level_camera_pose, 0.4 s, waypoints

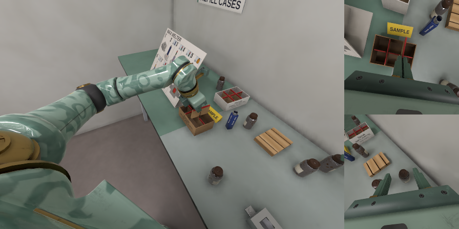R 561 393 188, 2 65 76, 100 -1 -2, 60. L 107 398 411, 38 90 19, 45 0 -89, 2. Base. Camera 1364, 0 73 69, 100 0 0
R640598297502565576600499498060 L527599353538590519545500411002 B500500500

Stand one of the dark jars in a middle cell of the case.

R641606302503566575600499497046 L527603353540590520544500410000
